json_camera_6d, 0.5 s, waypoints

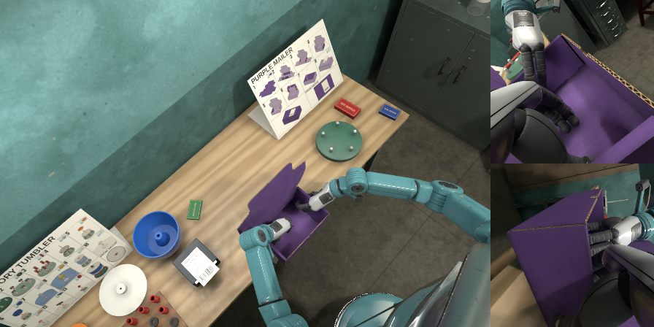R 225 136 1291, -39 1 92, -72 62 -32, 34, tips 16 24 124, 21 72 125, 4 73 125. L 133 262 1260, 12 45 88, -69 68 -25, 43, tips 16 -17 124, 21 -75 125, 4 -76 125. Base. Camera 2067, -11 -45 -89
{"right": {"position": [0.225, 0.136, 1.291], "rotation": [0.575, 0.784, 0.235, -0.717, 0.621, -0.315], "gripper": 0.034, "thumb": [0.016, 0.024, 0.124], "index": [0.021, 0.072, 0.125], "middle": [0.004, 0.073, 0.125]}, "left": {"position": [0.133, 0.262, 1.260], "rotation": [0.709, 0.581, -0.400, -0.694, 0.675, -0.249], "gripper": 0.043, "thumb": [0.016, -0.017, 0.124], "index": [0.021, -0.075, 0.125], "middle": [0.004, -0.076, 0.125]}, "base": [0.000, 0.000, 0.000]}

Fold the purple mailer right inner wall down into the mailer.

{"right": {"position": [0.222, 0.126, 1.300], "rotation": [0.536, 0.735, 0.415, -0.711, 0.658, -0.248], "gripper": 0.006, "thumb": [0.016, 0.034, 0.123], "index": [0.020, 0.060, 0.124], "middle": [0.004, 0.067, 0.125]}, "left": {"position": [0.133, 0.272, 1.271], "rotation": [0.708, 0.576, -0.409, -0.695, 0.670, -0.260], "gripper": 0.044, "thumb": [0.015, -0.018, 0.124], "index": [0.021, -0.076, 0.125], "middle": [0.004, -0.077, 0.126]}, "base": [0.000, 0.000, 0.000]}
